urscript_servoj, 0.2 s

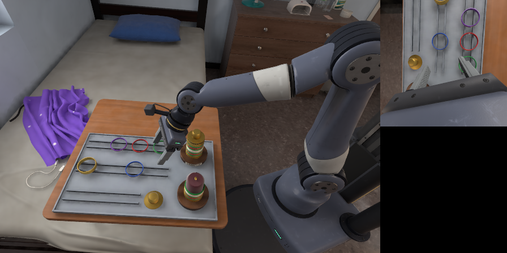R joints 32 23 93 17 43 140, 498 -223 102, 43 -3 -90, -5 -100 1, 74. Torso joints 383. Base. Camera 566 165 644, -27 -62 -74, -94 33 7
servoj([0.5643, 0.3970, 1.6185, 0.3050, 0.7483, 2.4440])
rq_move(83)
set_torso([0.383])
set_base([0.000, 0.000, 0.0000])

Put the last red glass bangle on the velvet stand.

servoj([0.6040, 0.5208, 1.5120, 0.2898, 0.7232, 2.4741])
set_base([0.000, 0.000, -0.0005])
